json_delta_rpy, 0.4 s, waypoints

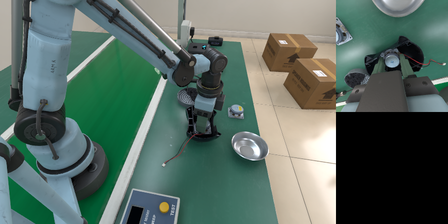R 378 -69 34, 0 0 -100, -83 -56 0, 44. Camera 67 -346 458, 40 61 -68, 83 -55 -1

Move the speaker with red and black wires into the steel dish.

{"arm": {"position": {"x": 1.6, "y": -5.8, "z": 50.5}, "rotation": {"roll": 0.0, "pitch": -0.1, "yaw": 0.0}, "grip": 0.33}}
